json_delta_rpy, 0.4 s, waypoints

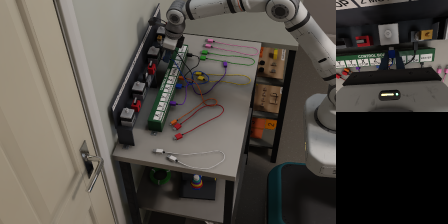R 717 -120 109, 23 -2 -97, -11 -99 0, 18. Base. Camera 438 1260 1314, 14 -66 -73, -99 -15 -6

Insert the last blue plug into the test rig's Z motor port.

{"arm": {"position": {"x": 4.6, "y": 0.2, "z": 0.1}, "rotation": {"roll": -0.1, "pitch": 0.5, "yaw": 0.0}, "grip": 0.00}}
